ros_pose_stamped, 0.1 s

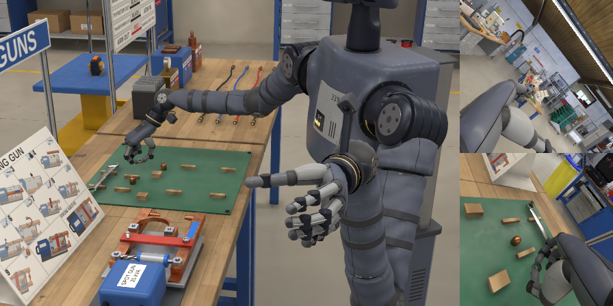R 432 -658 40, -1 0 -100, 99 12 -1, 5, tips 18 32 106, 18 60 108, 6 45 63, -10 43 56, -22 42 51. L 462 489 501, 100 7 4, 8 -99 -11, 96, tips 15 12 123, 21 -106 124, 4 -106 125, -13 -107 122, -28 -104 102. Base. Camera 737 1124 872, -30 -86 -41, -95 33 -1
right_pose: {position: {x: 0.4318, y: -0.6577, z: 0.0399}, orientation: {x: -0.665, y: -0.747, z: 0.003, w: 0.002}}
right_gripper: {position: 0.0051}
right_thumb: {thumb_x: 0.0183, thumb_y: 0.0324, thumb_z: 0.1063}
right_index: {index_x: 0.0183, index_y: 0.0603, index_z: 0.1082}
right_middle: {middle_x: 0.0063, middle_y: 0.0447, middle_z: 0.0628}
right_ring: {ring_x: -0.0099, ring_y: 0.0434, ring_z: 0.0556}
right_little: {little_x: -0.0219, little_y: 0.0420, little_z: 0.0509}
left_pose: {position: {x: 0.4618, y: 0.4885, z: 0.5010}, orientation: {x: -0.694, y: 0.011, z: -0.717, w: 0.066}}
left_gripper: {position: 0.0960}
left_thumb: {thumb_x: 0.0150, thumb_y: 0.0120, thumb_z: 0.1231}
left_index: {index_x: 0.0211, index_y: -0.1056, index_z: 0.1242}
left_middle: {middle_x: 0.0040, middle_y: -0.1062, middle_z: 0.1253}
left_ring: {ring_x: -0.0126, ring_y: -0.1069, ring_z: 0.1215}
left_little: {little_x: -0.0282, little_y: -0.1044, little_z: 0.1022}
base: {forward: 0.0000, left: 0.0000, turn_left: 0.000}

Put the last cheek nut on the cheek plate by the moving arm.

right_pose: {position: {x: 0.4332, y: -0.6503, z: 0.0417}, orientation: {x: -0.661, y: -0.750, z: 0.003, w: 0.002}}
right_gripper: {position: 0.0000}
right_thumb: {thumb_x: 0.0183, thumb_y: 0.0377, thumb_z: 0.1040}
right_index: {index_x: 0.0194, index_y: 0.0541, index_z: 0.1051}
right_middle: {middle_x: 0.0063, middle_y: 0.0447, middle_z: 0.0627}
right_ring: {ring_x: -0.0100, ring_y: 0.0429, ring_z: 0.0558}
right_little: {little_x: -0.0215, little_y: 0.0419, little_z: 0.0509}
left_pose: {position: {x: 0.4618, y: 0.4888, z: 0.5008}, orientation: {x: -0.694, y: 0.011, z: -0.717, w: 0.066}}
